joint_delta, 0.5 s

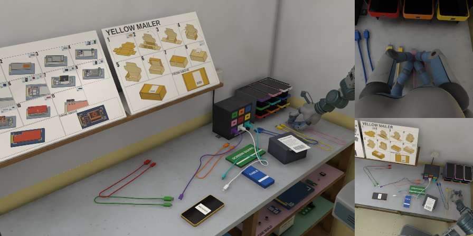R joints 35 -6 45 113 -29 -12 95, 693 -187 20, 67 17 -72, -32 -81 -49, 11, tips 0 -17 157, 18 0 158, 0 12 155, -12 0 155. Torso joints 578. Base. Camera -368 1014 854, 78 -41 -47, -47 -88 -1

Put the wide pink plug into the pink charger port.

R499500504496501501502513t500499500i500500500m500513505r487500505 B500500500
